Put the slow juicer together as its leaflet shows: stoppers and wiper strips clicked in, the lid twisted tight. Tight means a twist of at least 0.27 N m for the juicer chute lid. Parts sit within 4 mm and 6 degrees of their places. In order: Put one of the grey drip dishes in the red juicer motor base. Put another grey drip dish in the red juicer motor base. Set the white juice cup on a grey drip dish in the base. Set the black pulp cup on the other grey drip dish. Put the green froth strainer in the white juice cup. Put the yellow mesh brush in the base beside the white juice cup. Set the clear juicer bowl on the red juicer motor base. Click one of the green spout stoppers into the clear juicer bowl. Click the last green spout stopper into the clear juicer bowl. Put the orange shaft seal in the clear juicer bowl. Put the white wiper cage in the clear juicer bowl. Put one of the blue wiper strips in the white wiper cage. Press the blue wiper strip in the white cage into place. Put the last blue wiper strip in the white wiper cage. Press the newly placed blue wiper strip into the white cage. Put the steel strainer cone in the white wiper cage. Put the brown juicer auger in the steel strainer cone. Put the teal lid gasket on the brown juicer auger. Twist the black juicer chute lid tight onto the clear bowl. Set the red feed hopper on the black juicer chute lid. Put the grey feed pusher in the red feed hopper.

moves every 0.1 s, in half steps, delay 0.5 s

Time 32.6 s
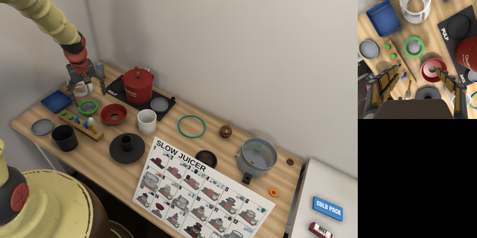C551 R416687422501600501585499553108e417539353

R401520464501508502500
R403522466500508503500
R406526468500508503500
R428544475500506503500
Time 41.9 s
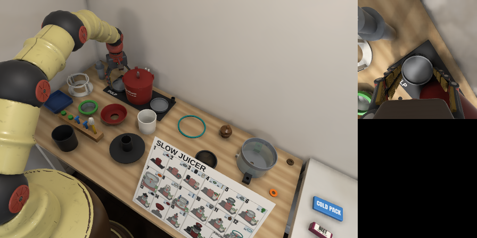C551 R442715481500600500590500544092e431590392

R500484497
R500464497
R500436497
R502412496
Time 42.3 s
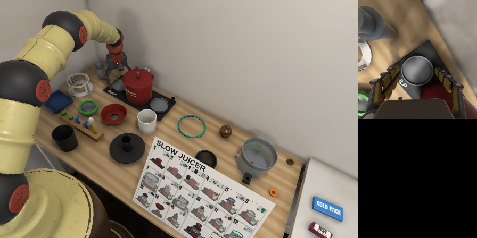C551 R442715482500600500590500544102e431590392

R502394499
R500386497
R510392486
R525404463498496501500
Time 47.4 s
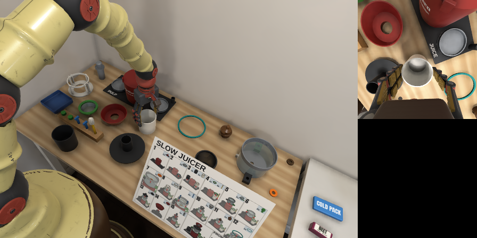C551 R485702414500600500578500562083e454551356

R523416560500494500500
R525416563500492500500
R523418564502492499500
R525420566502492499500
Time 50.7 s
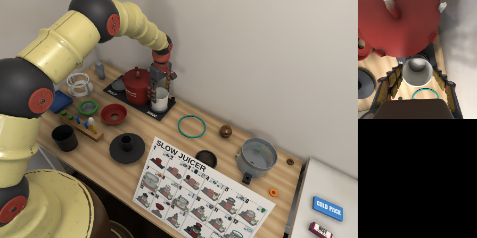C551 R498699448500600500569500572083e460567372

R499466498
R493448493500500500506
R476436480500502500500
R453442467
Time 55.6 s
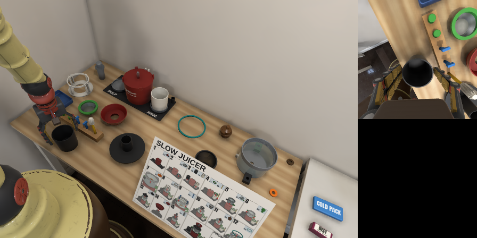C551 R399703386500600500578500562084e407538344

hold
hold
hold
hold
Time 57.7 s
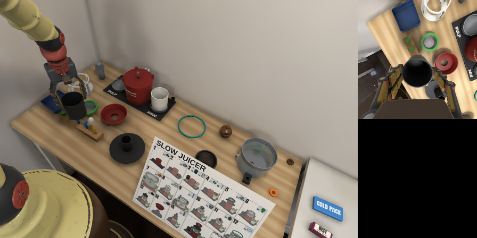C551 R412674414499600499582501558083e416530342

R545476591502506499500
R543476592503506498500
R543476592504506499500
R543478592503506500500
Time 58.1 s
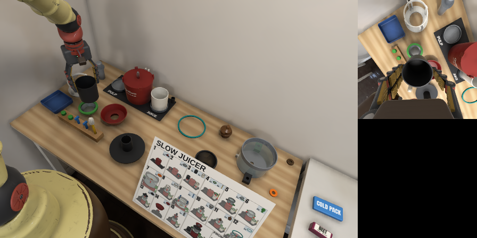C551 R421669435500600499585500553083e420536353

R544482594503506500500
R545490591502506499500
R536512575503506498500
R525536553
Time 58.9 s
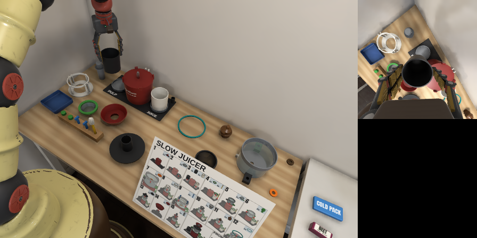C551 R440662476500600500589501545083e429559379

R499564496
R499546496
R499526496
R501510494
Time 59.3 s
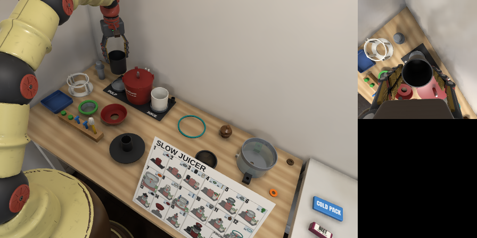C551 R443677482500600501590499544083e430569384

hold
hold
R500496497
hold
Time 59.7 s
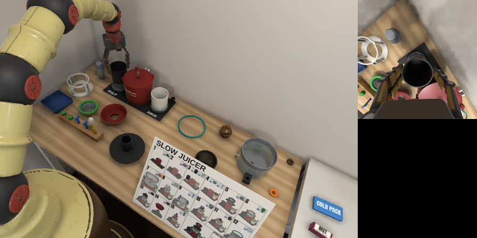C551 R443690482500600501590499544083e430575386

R500498497
R500508497498500501500
R499520498
R499526498
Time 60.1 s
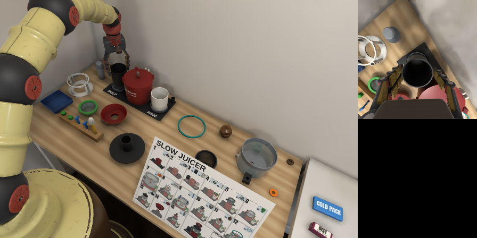C551 R443691481500600501590499544083e430575386

R500520497500500500500
R501514494
R502506496
R500500497
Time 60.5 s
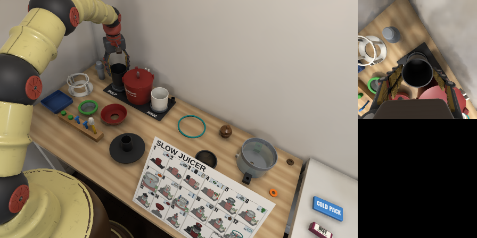C551 R443693481500600500590500544083e430577388

hold
hold
R500496497500500500513
hold
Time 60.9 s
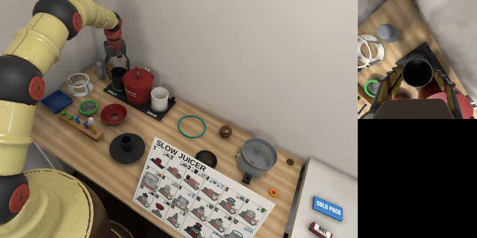C551 R442698482500600500590500544083e431580389

hold
hold
hold
hold
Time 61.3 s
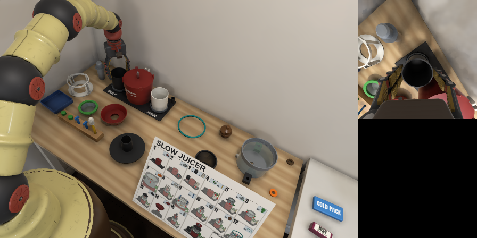C551 R442699482500600500590500544083e430580389

hold
hold
R500486497
R500466497
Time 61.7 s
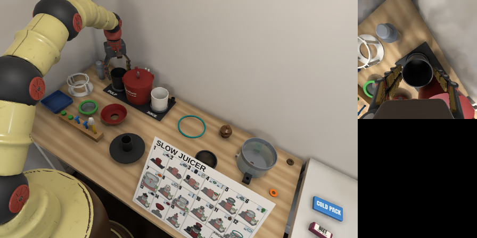C551 R442699482500600500590500544096e430580389

R499440496
R496416491
R482418471500504500510
R460444440500508500500
R444476417498508501500
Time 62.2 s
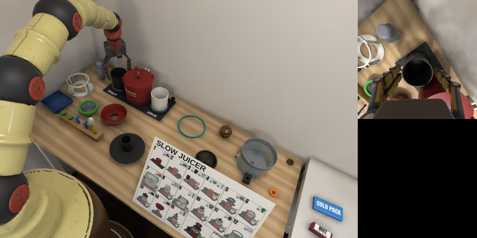C551 R442696482500600500590500544096e430578388

R439496411498508501500
R442508411497510500500
R439514411497510500500
R439516411498510501500
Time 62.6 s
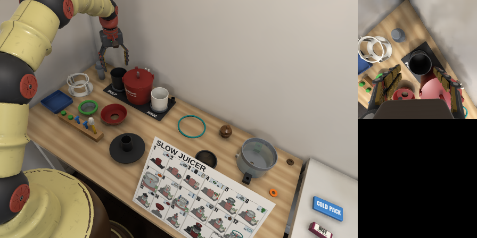C551 R438681475500600501591500542096e428564381

R439516411498510501500
R448526419500508500500
R459546436500506500500
R473566458498504501500
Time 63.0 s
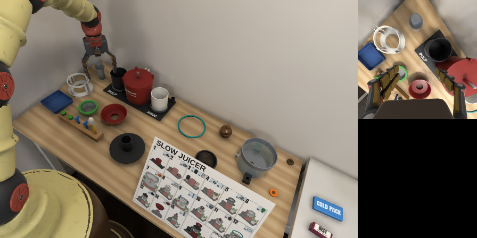C551 R424683457501600500594499535106e421552371

R490576483
R499572496
R502556496
R501534494501500502500
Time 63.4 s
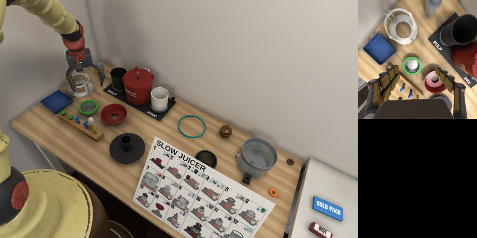C551 R413690440501600501596499529106e415548364

R499516496
R500506497
hold
hold
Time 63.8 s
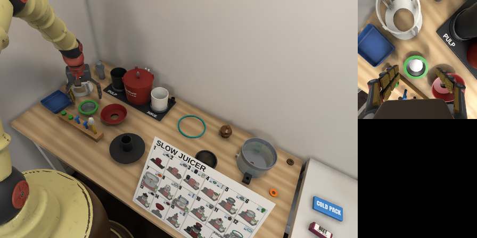C551 R411706438501600499596500528106e414556370

hold
R498510494
R495522489
R496526491
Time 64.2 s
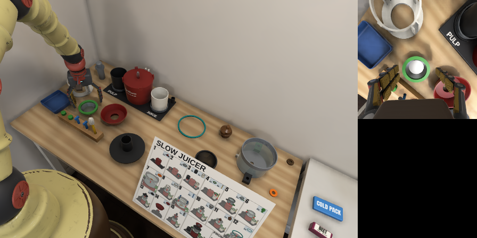C551 R411709438500600500596500528106e414558371

R499522496
R502516496
R502508496
hold
hold
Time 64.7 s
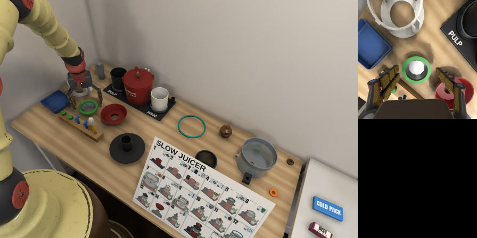C551 R410712437500600500596500528106e413561373

R500496497500500500475
hold
hold
hold
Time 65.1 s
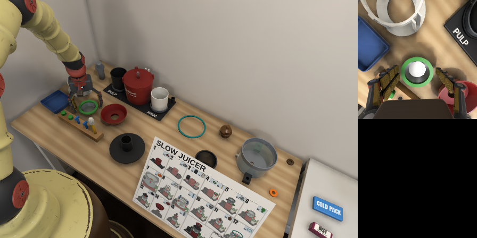C551 R410716437500600500596500528106e413563374

hold
hold
hold
hold
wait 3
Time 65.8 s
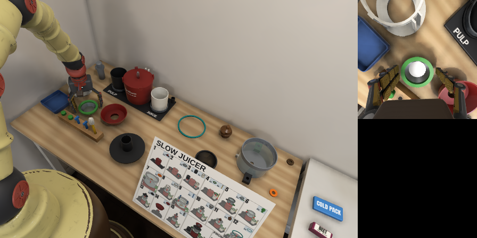C551 R410716437500600500596500528105e413563374

hold
hold
hold
R500478497
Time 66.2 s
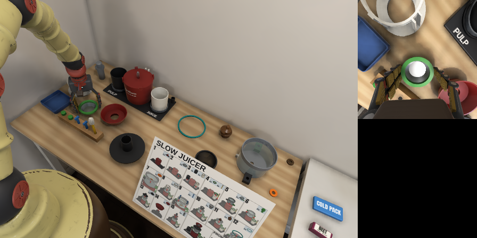C551 R410716437500600500596500528090e413563374

R502454499
R508426501
R519414499500498500500
R543414502500492500500
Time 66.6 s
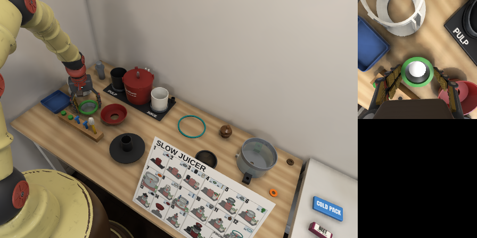C551 R410716437500600500596500528090e413563374

R566422507500488500500
R581430511498486501500
R587434512499486498500
R587438509499486498500
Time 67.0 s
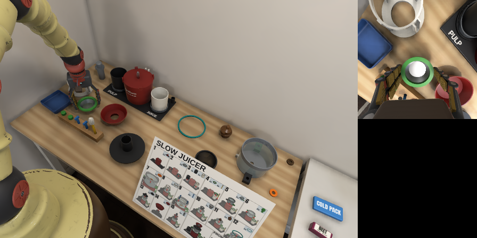C551 R411705437500600500596500528090e415554368

R587438509500486500500
R592446509500484500500
R596454511500484497500
R601474512500484497500
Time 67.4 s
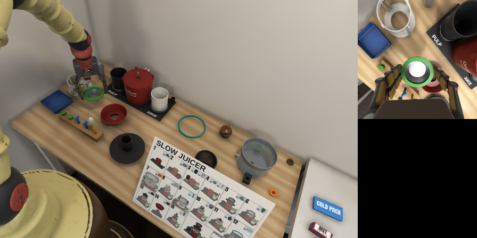C551 R426689439499600500593501537090e423546362

R605488514502482499500
R606496511500482500500
R606496511502484499500
R603490511502484499500
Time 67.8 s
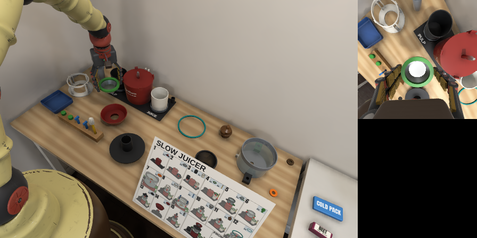C551 R445677441499600500588501548090e432543359

R603484511500482497500
R601486512500480497500
R596492511502482499500
R568524506502490499500
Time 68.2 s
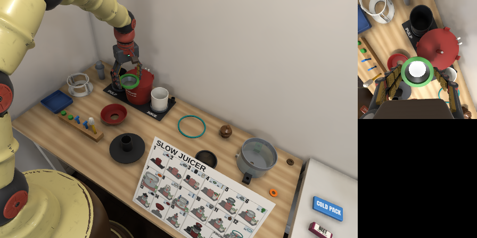C551 R468675444499600500581501559090e443547362

R536552502
R509558499
R499540498
R496524498
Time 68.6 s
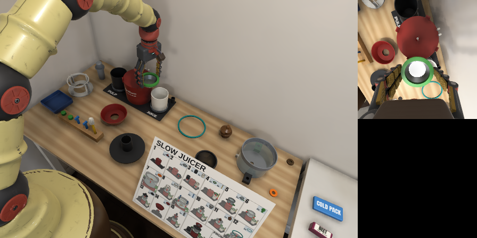C551 R493673447499600500571501571090e454552364

R498512497
hold
hold
hold
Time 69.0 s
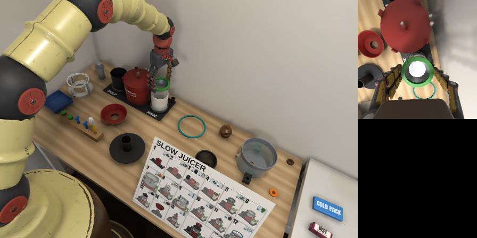C551 R498684448500600500570500572090e458559367

R500512497
R500528497499500498500
R500538497
R500534500
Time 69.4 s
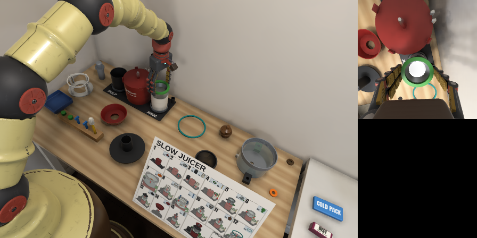C551 R497686448500600501570499572090e458560368

R499522498
R498512497
hold
hold
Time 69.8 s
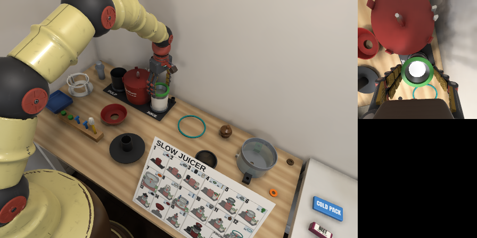C551 R497692448500600500570500572090e458563370

hold
hold
R500500497500498500512
hold
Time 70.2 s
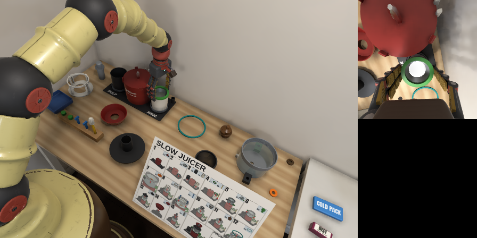C551 R497695448501600500570499572090e459565371

R500500497500500500500
hold
hold
hold
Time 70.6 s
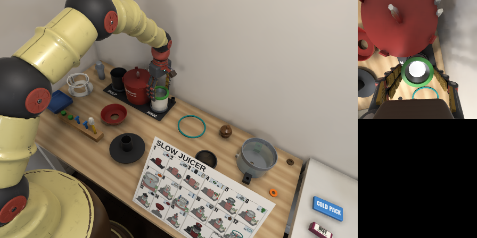C551 R497695448501600500569499572090e459565371

hold
hold
R500484497
R500464497
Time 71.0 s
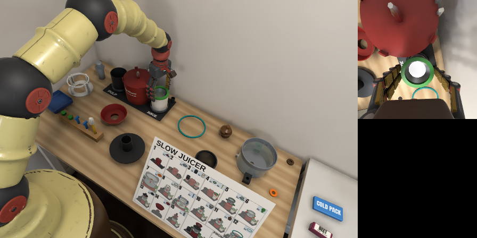C551 R497696448501600500569499572102e459566371

R484450487500500500460
R457450467500500500460
R431458448500500500460
R419470437
